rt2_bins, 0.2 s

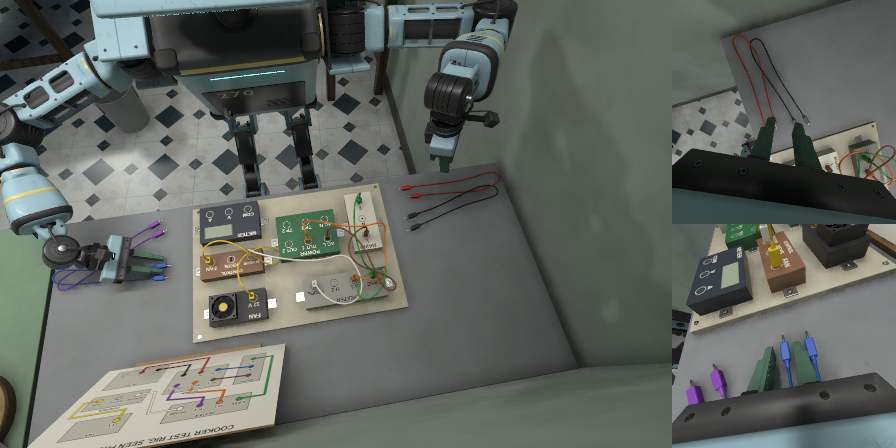R 478 -326 15, 7 78 -62, 100 -9 0, 25. L 410 432 216, 12 23 -96, 87 -49 -1, 25. Base. Camera 838 93 932, -40 7 -91, 16 99 0

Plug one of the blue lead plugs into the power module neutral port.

0 128 128 128 128 128 128 255 128 128 128 128 128 128 197 128 128 128
